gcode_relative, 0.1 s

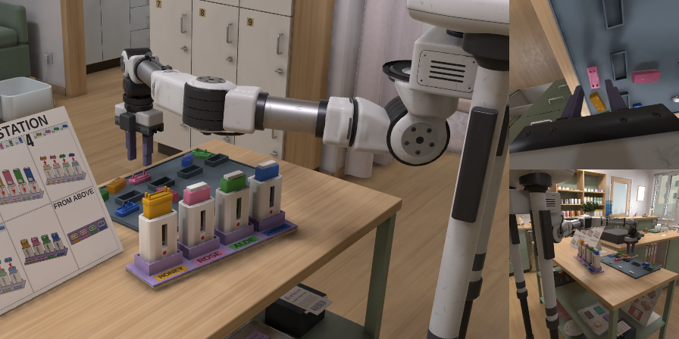R 875 -102 70, 0 1 -100, -97 22 0, 40. Base. Camera 18 1185 702, 37 -84 -39, -91 -42 5

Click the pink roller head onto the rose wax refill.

G91 G1 X-0.1 Y-0.3 Z-7.0 A-0.5 B0.2 C-1.0 S40.0
